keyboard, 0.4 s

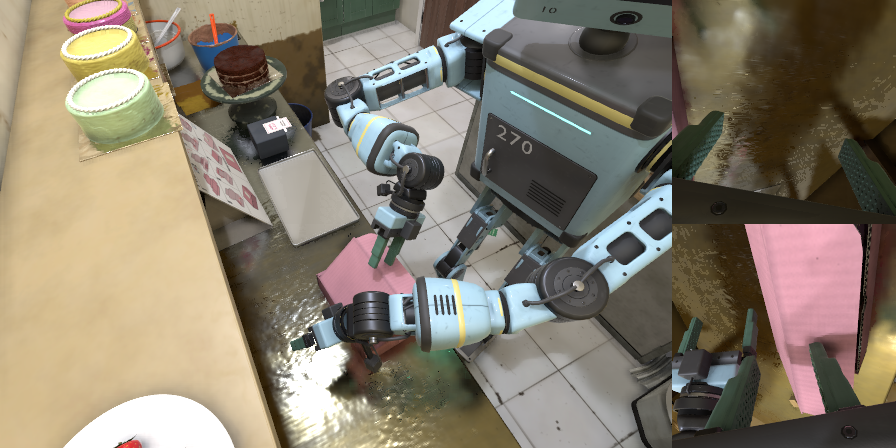R 62 674 410, -36 80 -47, 69 57 45, 44. L -84 761 277, -55 83 14, -76 -42 -49, 100. Base. Camera 1682, -5 79 61, 100 6 0

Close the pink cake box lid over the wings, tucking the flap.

L> a7 f3 w18
